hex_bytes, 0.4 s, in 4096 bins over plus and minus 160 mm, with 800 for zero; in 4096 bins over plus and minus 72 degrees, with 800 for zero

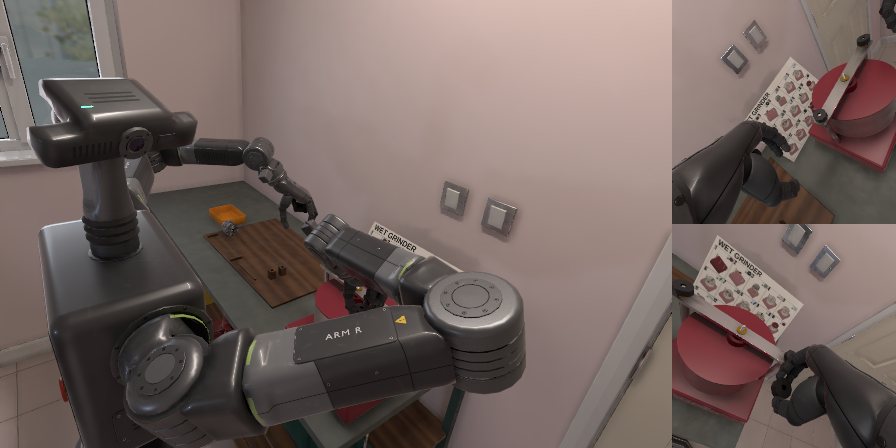R 94 495 638, -1 100 1, 84 0 55, 23, tips 14 29 124, 24 67 125, 6 67 125, -10 43 56, -22 42 51. L -73 464 960, 0 100 0, -99 0 -15, 41, tips 15 -19 124, 24 -75 126, 7 -75 125, -10 -40 66, -22 -39 60. Base. Camera 812, 4 43 90, 100 -8 0

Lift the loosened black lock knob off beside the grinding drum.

74A78EA0E7FE802A06EAA8027EE80C80080C8028008008008008008008008008007F8806802800800800922800800800800800800800800800800800800800800800800800800
